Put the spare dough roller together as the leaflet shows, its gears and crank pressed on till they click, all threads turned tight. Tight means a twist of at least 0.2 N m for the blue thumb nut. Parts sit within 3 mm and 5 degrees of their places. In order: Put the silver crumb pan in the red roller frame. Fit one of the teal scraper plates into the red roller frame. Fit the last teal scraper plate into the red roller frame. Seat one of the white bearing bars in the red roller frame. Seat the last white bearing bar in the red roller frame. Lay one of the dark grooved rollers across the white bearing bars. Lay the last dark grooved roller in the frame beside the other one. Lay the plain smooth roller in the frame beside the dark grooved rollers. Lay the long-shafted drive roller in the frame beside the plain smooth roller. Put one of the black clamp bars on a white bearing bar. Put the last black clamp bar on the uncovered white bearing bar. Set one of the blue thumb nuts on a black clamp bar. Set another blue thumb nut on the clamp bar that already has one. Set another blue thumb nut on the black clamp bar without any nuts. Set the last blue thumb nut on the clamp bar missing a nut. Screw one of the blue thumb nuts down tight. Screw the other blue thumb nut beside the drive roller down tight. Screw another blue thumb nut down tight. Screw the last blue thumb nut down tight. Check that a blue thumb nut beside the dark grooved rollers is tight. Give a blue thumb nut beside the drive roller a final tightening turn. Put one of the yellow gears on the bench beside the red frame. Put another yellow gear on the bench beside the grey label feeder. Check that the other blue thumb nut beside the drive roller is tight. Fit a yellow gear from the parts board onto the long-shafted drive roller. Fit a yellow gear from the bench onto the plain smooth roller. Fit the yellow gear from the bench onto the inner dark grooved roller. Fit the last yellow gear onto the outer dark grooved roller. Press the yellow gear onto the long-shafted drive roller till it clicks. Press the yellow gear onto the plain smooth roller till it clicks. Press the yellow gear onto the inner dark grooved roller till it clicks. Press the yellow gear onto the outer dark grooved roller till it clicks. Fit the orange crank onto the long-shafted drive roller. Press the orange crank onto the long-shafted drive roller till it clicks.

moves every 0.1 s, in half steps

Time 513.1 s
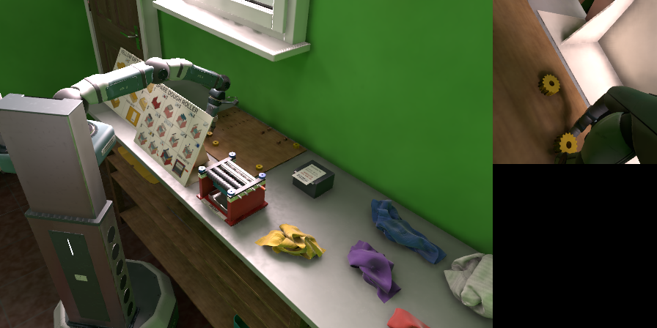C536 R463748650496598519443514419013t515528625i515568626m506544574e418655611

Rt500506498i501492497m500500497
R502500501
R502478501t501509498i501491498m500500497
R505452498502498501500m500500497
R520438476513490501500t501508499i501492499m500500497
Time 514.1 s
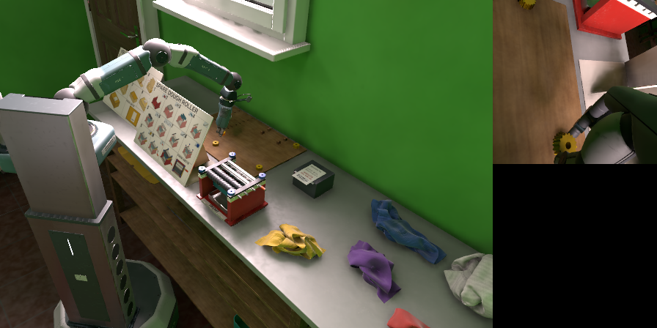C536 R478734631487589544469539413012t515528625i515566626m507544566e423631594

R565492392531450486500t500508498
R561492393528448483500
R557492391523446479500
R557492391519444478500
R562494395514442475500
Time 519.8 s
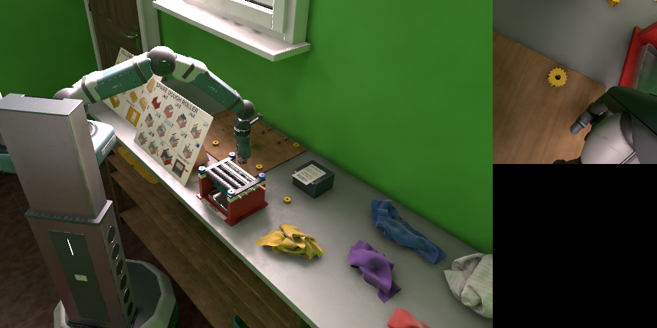C536 R495741597476579556513560421025t515519624i515575625m507544574e432630571

R432498604473578530500
R435496606464578527500
R436496604456576524500
R435496601450570519500
R436498593446562513500
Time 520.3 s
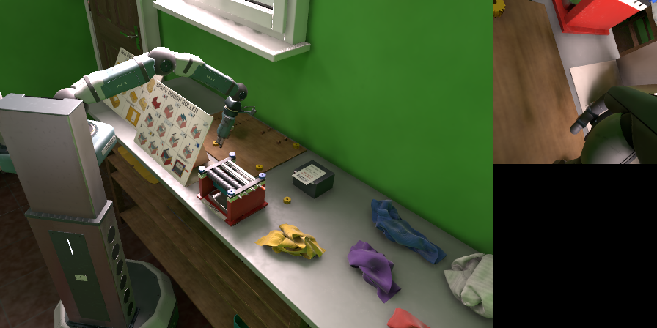C536 R479741623491593535448526419025t515519624i515575625m507544574e428638591

R447498576452548507500
R463500552463534503500
R482500525480518501500
R495500507494506500500
hold
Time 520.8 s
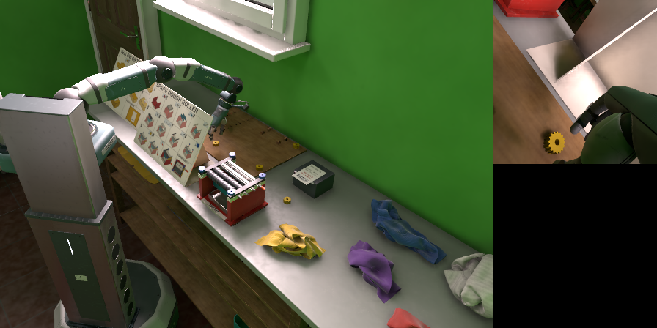C536 R472741632495599515431507428025t515519624i515575625m507544574e424650601

hold
hold
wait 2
R501500498
hold
hold
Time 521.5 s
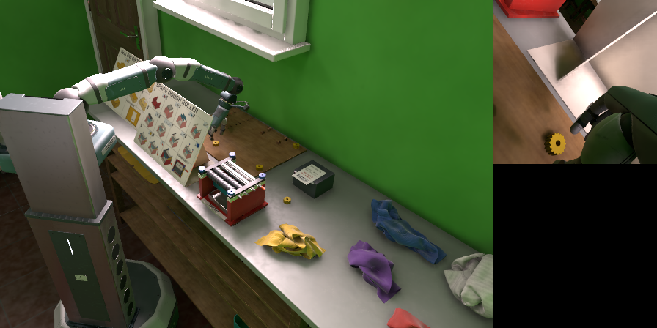C536 R472741632495599515431507428025t515519624i515575625m507544574e425650601

hold
R497516497498502499500
R492532493
R492540493
R495534496
R498522499500500500500
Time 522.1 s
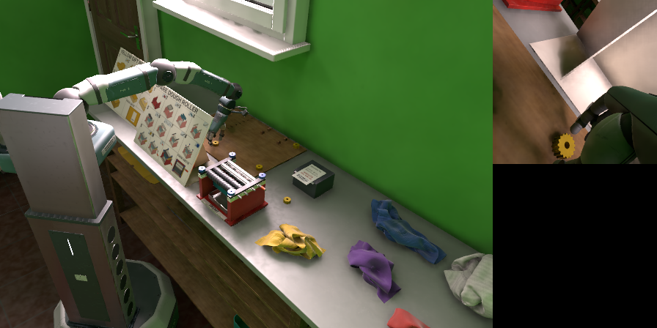C536 R471747631495599515430507429025t515519624i515575625m507544574e425653601

hold
hold
Rt500504500i500496500
hold
Rt500504500i500496500
Rt500503500i500495500
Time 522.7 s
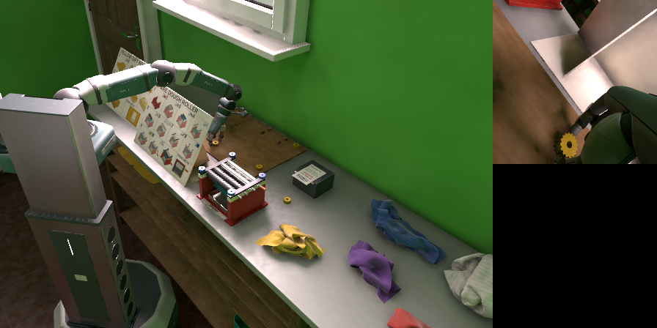C536 R471748631495599514430507429021t515523624i515572625m507544574e425654601

Rt500503500
Rt500503500i500495500
Rt499503500i500495500
Rt499503500i500494500
Rt500503500i501494500
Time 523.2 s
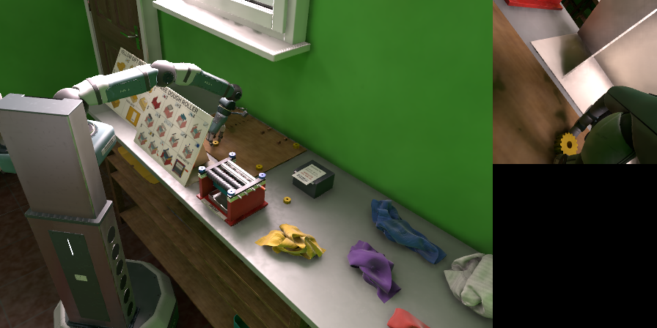C536 R471748630495599514430507429014t515527624i515568626m507544574e425654601

Rt500499500i500496500
Rt501503499i501495498
Rt501506499i501492498m500500497
R500498500
R503478497t500507499m500500497
R511456489506496500500m500500497
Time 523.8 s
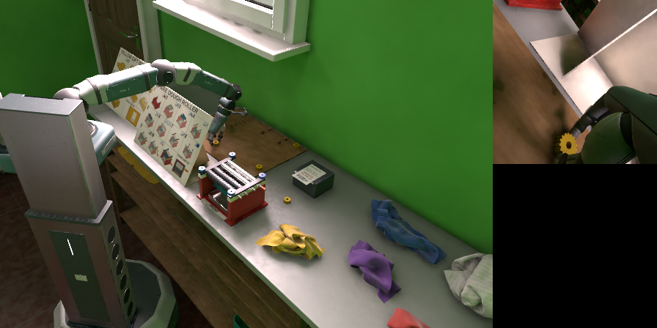C536 R471748630495599514430507429013t515527624i515566625m507544571e425652601

R537452461522484498500m500500497
R562464428538470496500m500500497
R577472406546460492500
R578474397543456489500m500500497
R574474398541452484500
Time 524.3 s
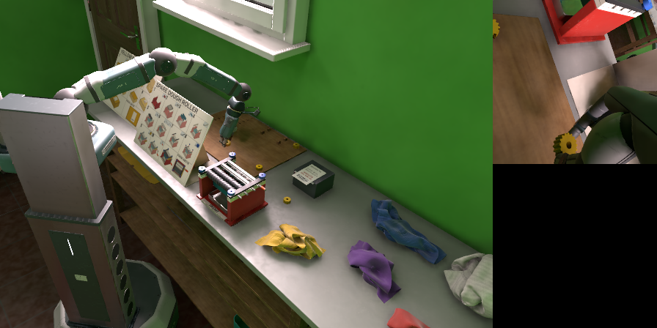C536 R484738616492592539448530420013t515527624i515566625m507544568e429636585

R570476396536450480500
R565476394530450477500
R561476393525450475500
R556476393519450473500
R549476397513450473500
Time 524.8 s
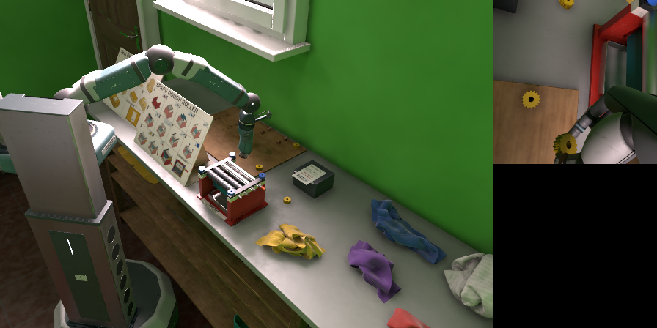C536 R501731588486580558494558419013t515527624i515566625m507544565e431626566

R538480414507458477500
R525486437504470484500
R515492467501484492500
hold
R500500500
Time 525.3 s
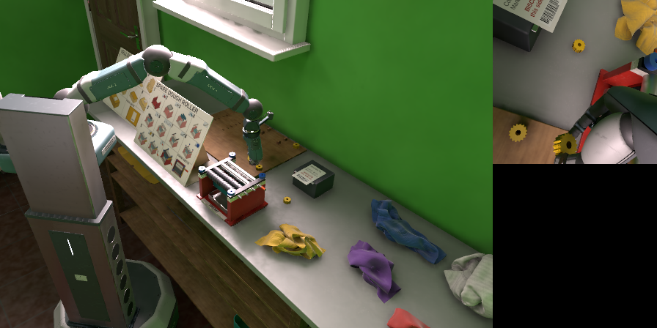C536 R509727571481580557524560424013t515527624i515566625m507544565e431624558

hold
hold
hold
R497500501
hold
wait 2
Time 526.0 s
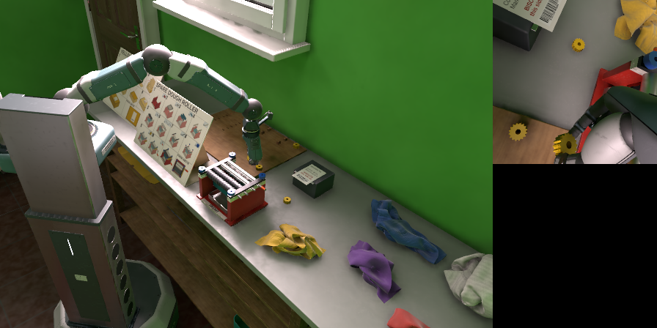C536 R508727572482580557524560424013t515527624i515566625m507544565e431623558

B500500502
B498500510
B497500521
R499500502 B495500533
B493500543
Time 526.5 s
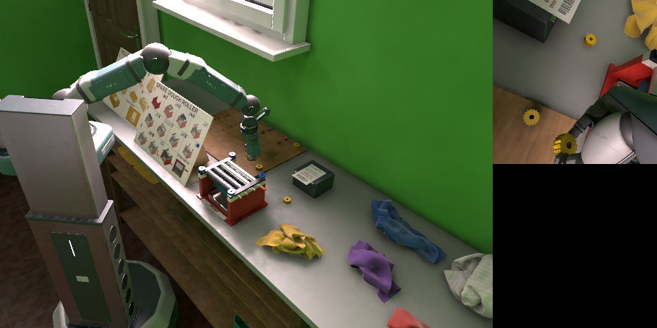C536 R505727581478580556529560426013t515527624i515566625m507544565e430623561

R498500504 B491500553
B490499561
B489499569
R499500502 B488499574
B488499578
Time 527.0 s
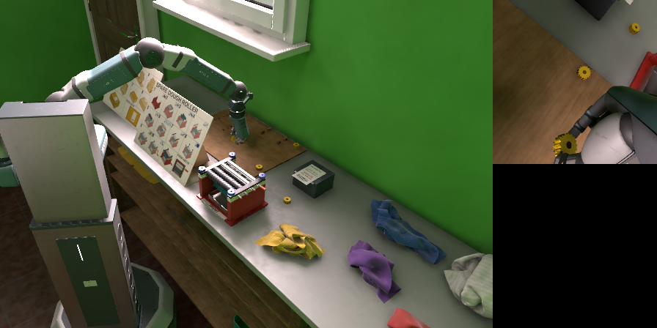C536 R491727610465580549546560435013t515527624i515566625m507544565e422623572

B487499582
B487499584
R499500501 B487499584
B487499581
B487499578
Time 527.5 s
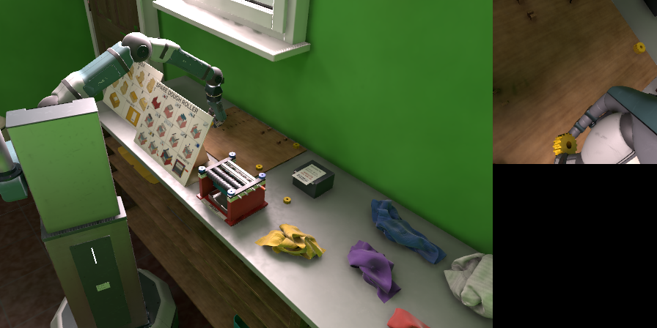C536 R463728641452580537563560451013t515527624i515566625m507544565e409623585

R502500499 B488499574
B489499568
B491499560
B492499551
R502500499 B493499542
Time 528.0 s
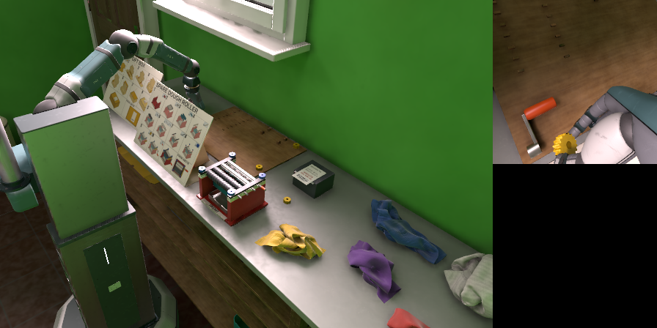C536 R438728658445580525572560466013t515527624i515566625m507544565e397623591

B495500531
B497500520
R502498499
B495500503
B486500500
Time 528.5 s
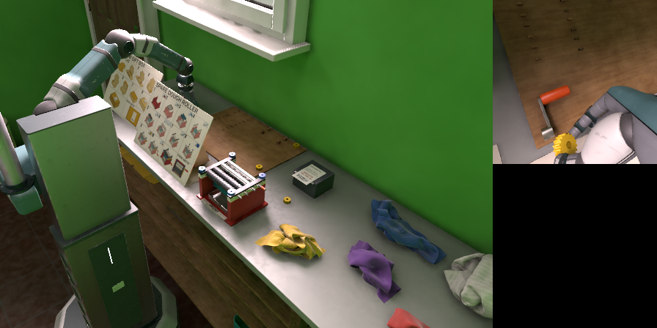C536 R432727660444580523574560470013t515527624i515566625m507544565e393623592

R501500497 B475500500
B464500499
B454500498
B446500499
B440500499
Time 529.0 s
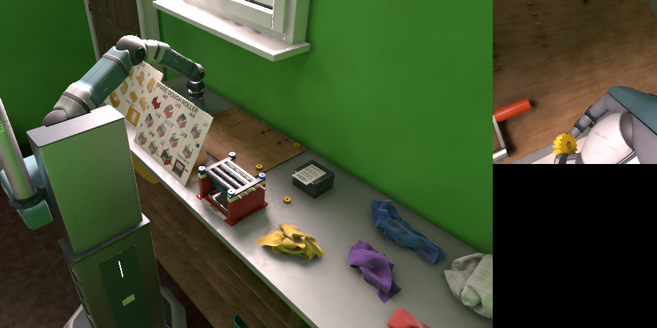C536 R445728646444580523574560470013t515527624i515566625m507544565e406623577

B434500499
B430500499
B429500500
B430500500
B432500500
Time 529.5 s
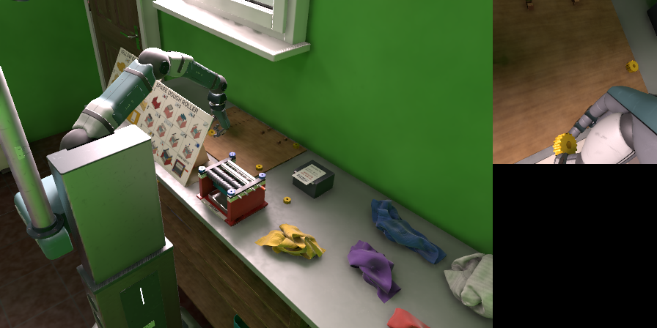C536 R471727616444580523574560470013t515527624i515566625m507544565e429623551

B436500500
B442500501
B449500501
B458500500
B468500500
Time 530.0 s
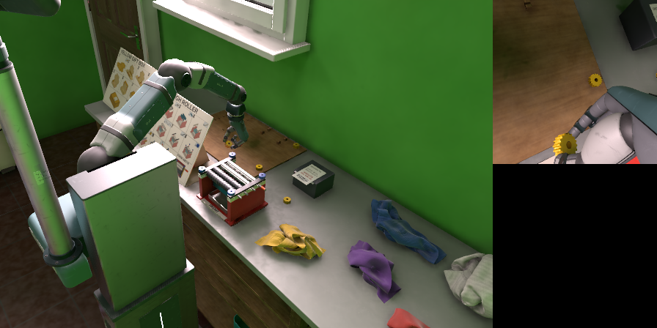C536 R488727596444580523574560470013t515527624i515566625m507544565e448623529

B479500500
B490500500
B499500495
B505500485
B509500471
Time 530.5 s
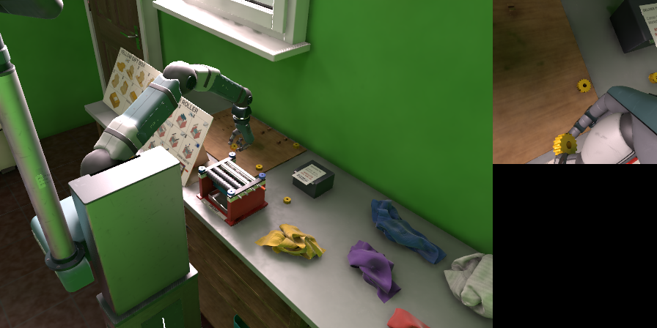C536 R492727592445580524573560468013t515527624i515566625m507544565e452623525

R502500499 B513499457
R504500499 B516499445
B518499435
B520499429
R501500497 B521498423
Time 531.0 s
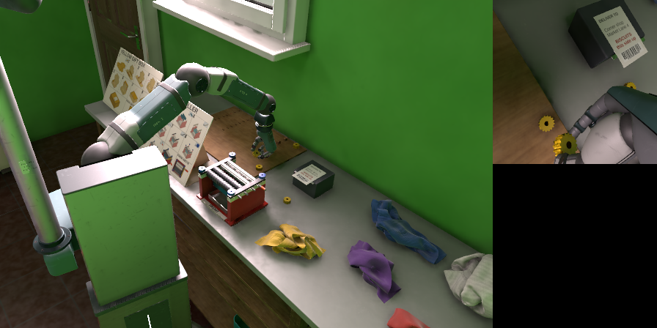C536 R515727580451580534565560454013t515527624i515566625m507544565e462624522

B522498421
B522498422
B521498426
B520498431
B517499439
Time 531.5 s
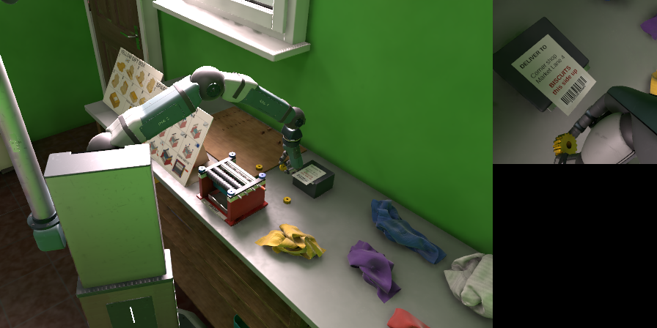C536 R542727555463580547549560437013t515527624i515566625m507544565e473623516

B514499450
R499500502 B510499461
B507499474
R499500502 B503500488
R498500503
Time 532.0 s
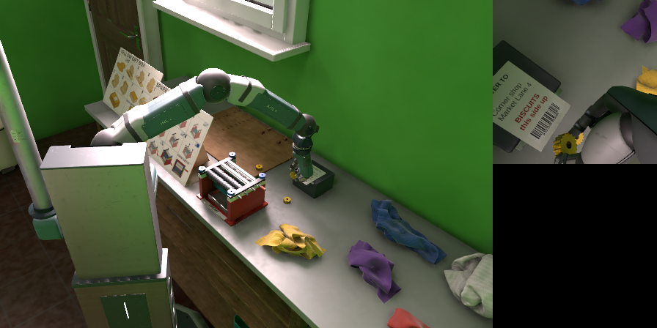C536 R549728546468580551542560432013t515527624i515566625m507544565e477623513

hold
hold
hold
R507508490503484492500
R514516481503464485500
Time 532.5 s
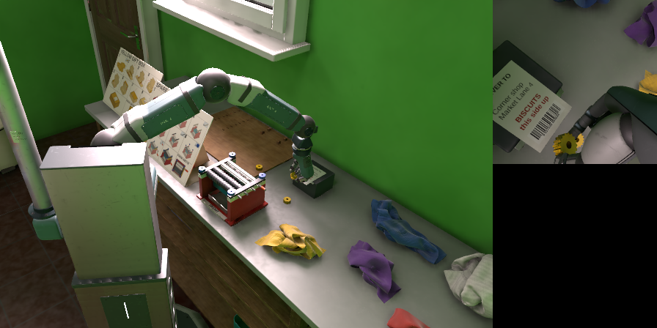C536 R549728546467580550546560434013t515527624i515566625m507544565e477623513

R521524468503444475500
R525528462501432468500
R526530457496426465500
R525530459490424463500
R523532458484426461500
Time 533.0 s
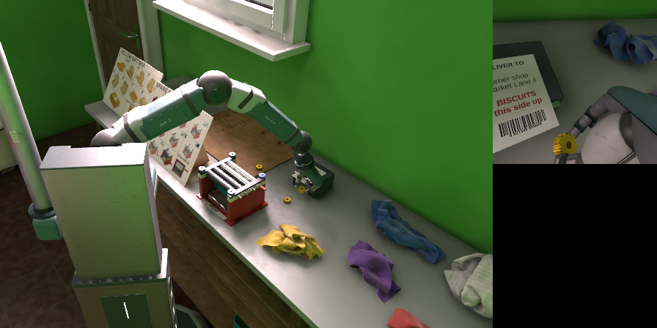C536 R556737534468592524591537480013t515527624i515566625m507544565e479623508

R519532460479426460500
R516530460476430461500
R513528462473436463500
R509524470475448470500
R506518477480464476500
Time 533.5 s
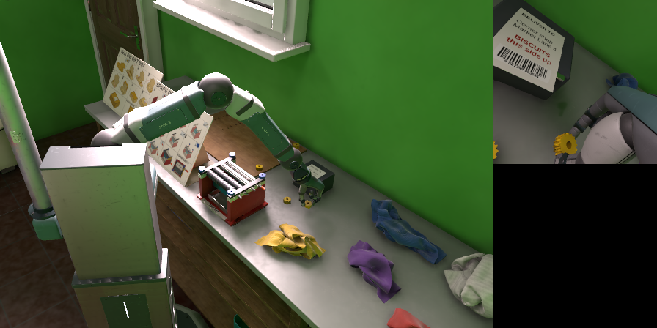C536 R561744524493599492596509528013t515527624i515566625m507544565e480623505

R502510487489480487500
Rt501507498i501495499m500500499
hold
R501500498
R501502498
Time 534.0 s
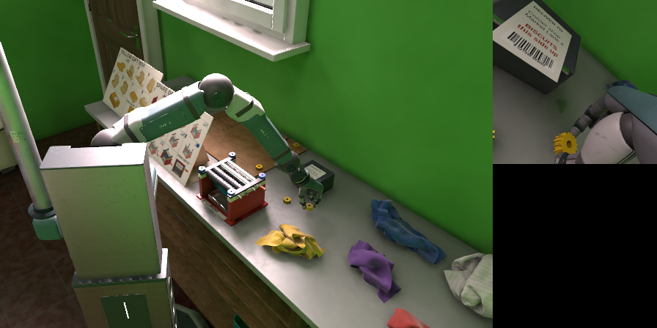C536 R561745523497599489594506533013t515528624i515567626m507544565e480624504

R501514498502502501500
R500524500503504502500
R500526500502504501500
R500520500
R500512500
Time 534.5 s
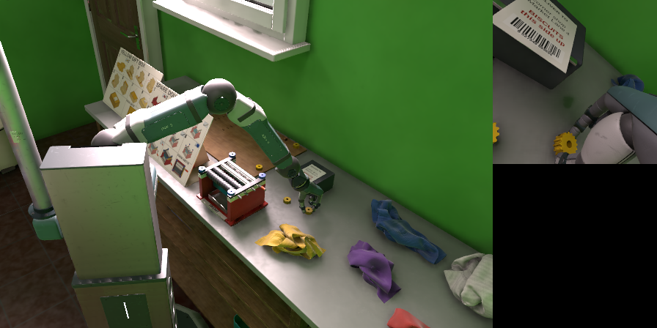C536 R561750522496599490595507531013t515528624i515567626m507544565e482627504

R500504500
hold
hold
Rt500503499i500497499
Rt500499500i500499500
Rt500498500i500502500
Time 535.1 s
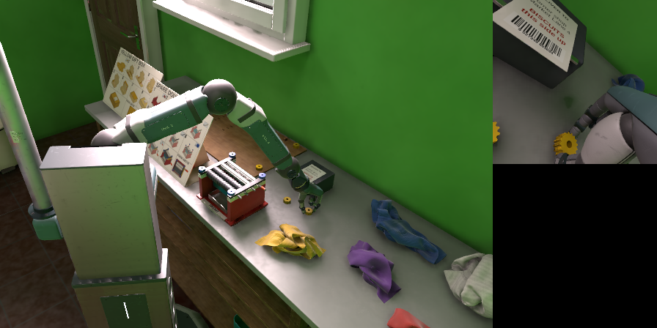C536 R561750522496599490595507531014t515527624i515567626m507544565e482628504

Rt500496500i500504500
Rt500494500i500507500m500500502
Ri500505500m500499506
Rm500499507
Rm499500506
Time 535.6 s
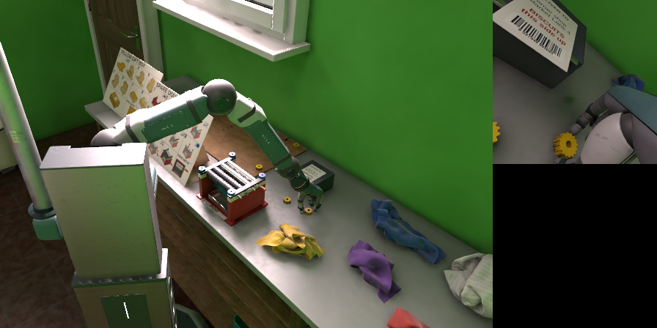C536 R561750522496599490595507531022t515521624i515573626m507543571e482628505

Rm499500504
Ri500500499
Rm500500502
Ri500499500
hold
R500484500t500502500i500499500
R500458500t501507499i501493499m500500498
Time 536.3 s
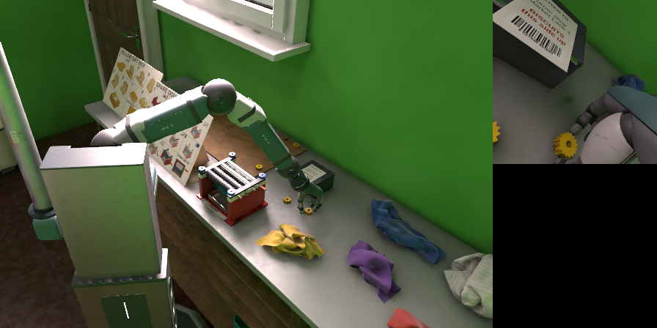C536 R561749522496599490595507531022t515521624i515573625m506543574e481627504

R499426502500498500500t500502500i500496499m500501500
R496398505498496499500t500507499i501492499m500500498
R483384517495488496500t499496501i499503501m500500501
R465384539494480495500
R442402559493474493500t500495501
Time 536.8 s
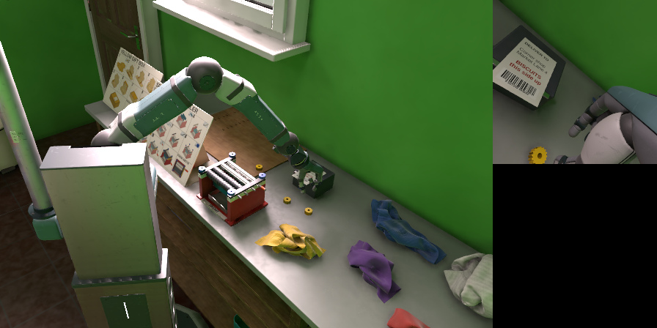C536 R558725526500599487592505538019t515523624i515570625m506543573e471609504

R422428577493468493500i500502500
R406456585491464491500
R397478588491462491500
R389492585491462491500
R383498581491462491500
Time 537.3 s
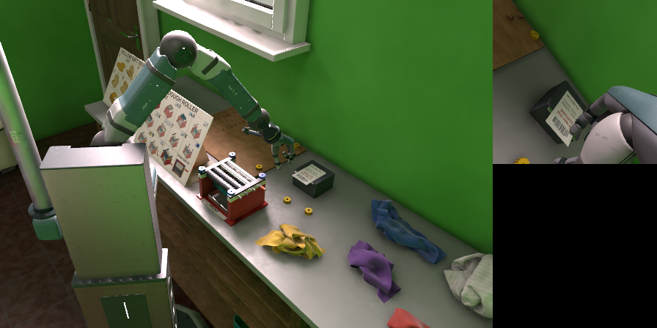C536 R535713546513597482576502565022t515521624i515572625m506543574e454595510

R379500575493460490500
R374502569493460490500
R372502561493460490500
R370502554495460489500
R382502543495464489500
